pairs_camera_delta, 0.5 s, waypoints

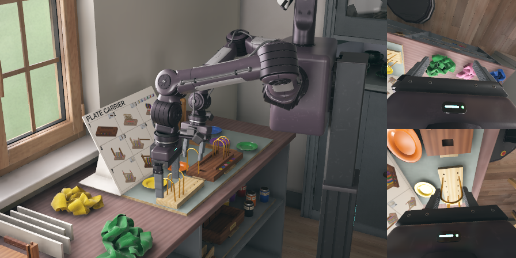R -2 100 2054, -12 98 16, 88 18 -45, 53. L -71 150 1507, 0 93 37, -31 35 -88, 110. Base. Camera 973, 0 -93 -36

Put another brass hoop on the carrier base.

R: position x=+78 y=-54 z=+130 rotation rx=-3.8 ry=+0.3 rz=+2.0 grip=-9 | L: position x=+0 y=+0 z=-1 rotation rx=+0.0 ry=+0.0 rz=+0.1 | base forward=+0 left=+0 turn_left=+0.0
